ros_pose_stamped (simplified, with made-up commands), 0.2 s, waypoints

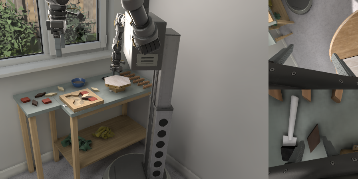R 135 -620 33, 0 0 -100, -70 71 0, 51. L 468 403 602, 0 0 -100, 0 100 0, 110. Base. Camera 336 1384 892, -17 -89 -43, -99 16 6
right_pose: {position: {x: 0.1352, y: -0.6201, z: 0.0327}, orientation: {x: -0.379, y: 0.925, z: 0.001, w: 0.000}}
right_gripper: {position: 0.0510}
left_pose: {position: {x: 0.4676, y: 0.4034, z: 0.6021}, orientation: {x: 0.000, y: -1.000, z: 0.000, w: 0.001}}
left_gripper: {position: 0.1100}
base: {forward: 0.0000, left: 0.0000, turn_left: 0.000}

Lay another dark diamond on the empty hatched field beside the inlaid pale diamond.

right_pose: {position: {x: 0.1339, y: -0.6189, z: 0.0255}, orientation: {x: -0.362, y: 0.932, z: -0.002, w: 0.000}}
left_pose: {position: {x: 0.4658, y: 0.4040, z: 0.6027}, orientation: {x: 0.000, y: -1.000, z: 0.000, w: 0.000}}
base: {forward: -0.0001, left: 0.0000, turn_left: 0.000}
